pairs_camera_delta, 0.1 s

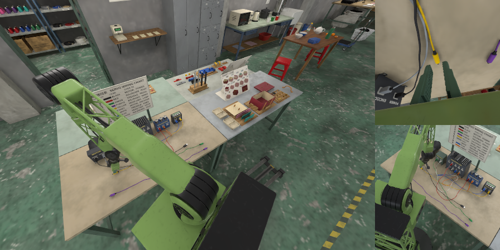R -548 345 1053, -30 74 60, 50 65 -57, 24. Base. Camera 1062, 0 -66 -75

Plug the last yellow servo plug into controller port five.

position x=+0 y=+3 z=+3 | base forward=+0 left=+0 turn_left=+0.0
